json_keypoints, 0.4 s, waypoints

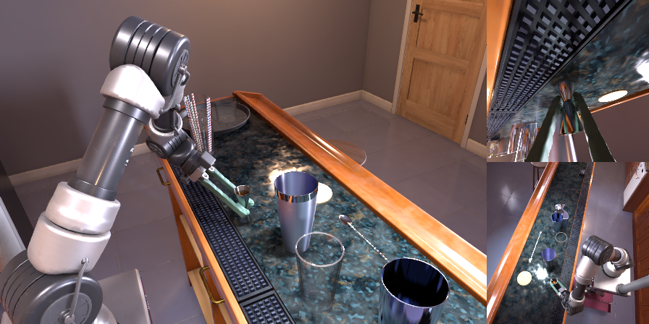R 452 218 42, 55 -49 -67, 67 74 0, 21. Camera 199 -488 627, 30 80 -52, 92 -39 -7
{"arm": {"points": [386.0, 277.7, 122.1, 438.5, 203.1, 41.5, 466.1, 233.9, 41.5]}}

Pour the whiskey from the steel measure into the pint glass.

{"arm": {"points": [361.6, 269.5, 178.7, 421.3, 202.8, 98.1, 434.7, 217.8, 98.2]}}
